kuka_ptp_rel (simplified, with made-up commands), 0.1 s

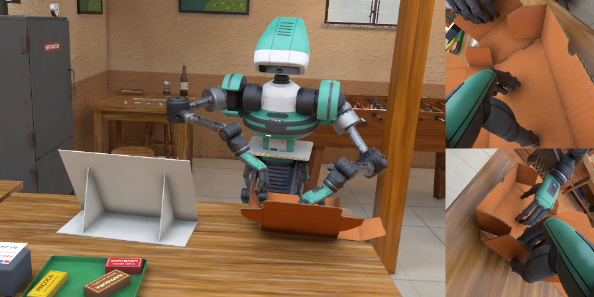R joints 91 36 -89 94 99 -54 -46, 510 -7 884, 19 -3 -98, -9 100 -4, 11, tips 15 34 123, 21 60 125, 4 61 125, -13 62 121, -28 66 110. L joints 30 39 -20 98 72 -77 -49, 499 192 796, 3 -1 -100, -33 94 -2, 90, tips 15 6 125, 21 -99 125, 4 -99 125, -13 -99 122, -28 -99 105. Torso joints 221. Base. Camera 2090 283 1461, -93 -24 -26, -26 96 4

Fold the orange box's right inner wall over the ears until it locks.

R: PTP_REL {A1 0.09, A2 0.77, A3 1.01, A4 0.32, A5 1.15, A6 -0.45, A7 -0.64}
R: GRIP(20.6)
R: SET_thumb({thumb_x 0.0, thumb_y 1.9, thumb_z 0.3})
R: SET_index({index_x 0.0, index_y -2.8, index_z 0.6})
R: SET_middle({middle_x 0.0, middle_y -1.8, middle_z 0.5})
R: SET_ring({ring_x -0.8, ring_y -2.0, ring_z 0.0})
R: SET_little({little_x 0.0, little_y -3.2, little_z 0.0})
L: PTP_REL {A1 0.02, A2 -0.02, A3 -0.04, A4 0.03, A5 -0.05, A6 -0.01, A7 0.06}
L: GRIP(74.6)
